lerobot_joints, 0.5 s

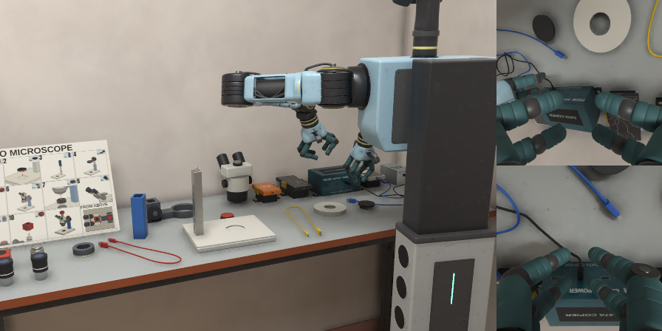R joints 29 1 -40 86 12 -92 -62, 517 -17 83, 28 6 -96, -22 98 0, 17, tips 18 -16 131, 19 17 131, -19 17 131, -19 -17 131. L joints 86 60 -100 118 83 -54 -36, 456 139 179, 20 -37 -91, 10 93 -36, 26, tips 19 21 108, 19 -21 109, -19 -20 109, -19 20 109. Torso joints 750. Base. Camera -1223 687 607, 95 -17 -25, -17 -98 -1
{"right_j1.pos": 29.5, "right_j2.pos": 1.4, "right_j3.pos": -40.2, "right_j4.pos": 85.6, "right_j5.pos": 12.2, "right_j6.pos": -92.2, "right_j7.pos": -62.0, "right_grip.pos": 15, "right_thumb_x.pos": 18.1, "right_thumb_y.pos": -16.4, "right_thumb_z.pos": 131.1, "right_index_x.pos": 18.6, "right_index_y.pos": 17.1, "right_index_z.pos": 131.3, "right_middle_x.pos": -18.6, "right_middle_y.pos": 17.1, "right_middle_z.pos": 130.9, "right_ring_x.pos": -18.6, "right_ring_y.pos": -16.9, "right_ring_z.pos": 131.2, "left_j1.pos": 85.7, "left_j2.pos": 60.3, "left_j3.pos": -99.7, "left_j4.pos": 118.0, "left_j5.pos": 82.9, "left_j6.pos": -54.0, "left_j7.pos": -35.5, "left_grip.pos": 23, "left_thumb_x.pos": 18.5, "left_thumb_y.pos": 21.1, "left_thumb_z.pos": 108.5, "left_index_x.pos": 18.6, "left_index_y.pos": -21.1, "left_index_z.pos": 109.3, "left_middle_x.pos": -18.6, "left_middle_y.pos": -20.1, "left_middle_z.pos": 108.7, "left_ring_x.pos": -18.6, "left_ring_y.pos": 20.1, "left_ring_z.pos": 108.7, "t1.pos": 750.1, "forward.pos": 0.0, "left.pos": 0.0, "turn_left.pos": 0.0}

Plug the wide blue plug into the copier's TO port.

{"right_j1.pos": 27.8, "right_j2.pos": 2.9, "right_j3.pos": -40.7, "right_j4.pos": 91.5, "right_j5.pos": 10.9, "right_j6.pos": -93.8, "right_j7.pos": -60.3, "right_grip.pos": 16, "right_thumb_x.pos": 18.1, "right_thumb_y.pos": -16.6, "right_thumb_z.pos": 131.2, "right_index_x.pos": 18.6, "right_index_y.pos": 17.2, "right_index_z.pos": 131.5, "right_middle_x.pos": -18.6, "right_middle_y.pos": 17.2, "right_middle_z.pos": 130.8, "right_ring_x.pos": -18.6, "right_ring_y.pos": -17.7, "right_ring_z.pos": 131.6, "left_j1.pos": 85.7, "left_j2.pos": 60.3, "left_j3.pos": -99.7, "left_j4.pos": 118.0, "left_j5.pos": 82.9, "left_j6.pos": -54.0, "left_j7.pos": -35.5, "left_grip.pos": 23, "left_thumb_x.pos": 18.5, "left_thumb_y.pos": 21.0, "left_thumb_z.pos": 108.5, "left_index_x.pos": 18.6, "left_index_y.pos": -21.3, "left_index_z.pos": 108.5, "left_middle_x.pos": -18.6, "left_middle_y.pos": -20.4, "left_middle_z.pos": 108.8, "left_ring_x.pos": -18.6, "left_ring_y.pos": 19.9, "left_ring_z.pos": 108.7, "t1.pos": 750.1, "forward.pos": 0.0, "left.pos": 0.0, "turn_left.pos": 0.0}
